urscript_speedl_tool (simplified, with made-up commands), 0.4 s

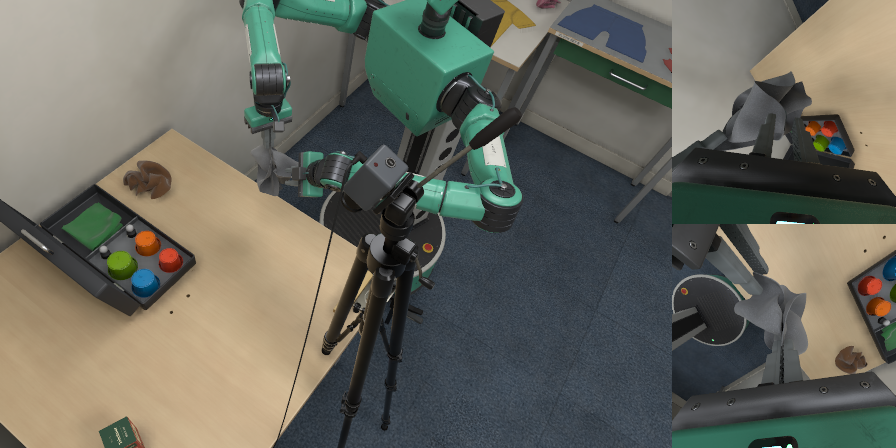R -73 1001 967, 0 100 1, -87 0 -50, 2. L -10 1060 904, -53 70 48, 5 59 -81, 22. Base. Camera 1418, 9 81 58, 99 -11 0

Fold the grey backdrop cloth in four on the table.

right: speedl(in_tool([0.000, 0.000, 0.000, 0.00, 0.00, 0.00]), a=5)
right: rq_move(255)
left: speedl(in_tool([0.002, 0.002, 0.000, 0.01, -0.02, 0.01]), a=5)
left: rq_move(255)
set_base([0.000, 0.000, 0.000])
